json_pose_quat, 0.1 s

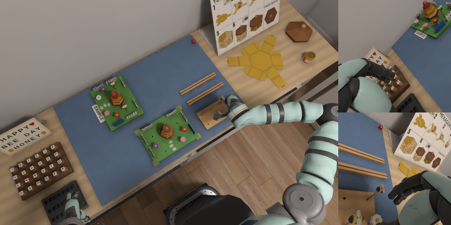R 470 -322 135, 0 1 -100, 75 -66 0, 39, tips 13 13 105, 20 65 105, 6 66 106. L 418 352 251, 0 0 -100, -100 0 0, 81, tips 13 10 103, 18 -89 104, 3 -89 105. Base. Camera 304 80 1098, 27 -17 -95, -52 -85 0
{"right": {"position": [0.470, -0.322, 0.135], "rotation": [0.002, -0.911, -0.412, -0.002], "gripper": 0.039, "thumb": [0.013, 0.013, 0.105], "index": [0.020, 0.065, 0.105], "middle": [0.006, 0.066, 0.106]}, "left": {"position": [0.418, 0.352, 0.251], "rotation": [0.001, 0.708, -0.706, 0.000], "gripper": 0.081, "thumb": [0.013, 0.010, 0.103], "index": [0.018, -0.089, 0.104], "middle": [0.003, -0.089, 0.105]}, "base": [0.000, 0.000, 0.000]}

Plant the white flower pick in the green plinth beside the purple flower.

{"right": {"position": [0.468, -0.348, 0.103], "rotation": [0.000, -0.922, -0.388, 0.002], "gripper": 0.040}}
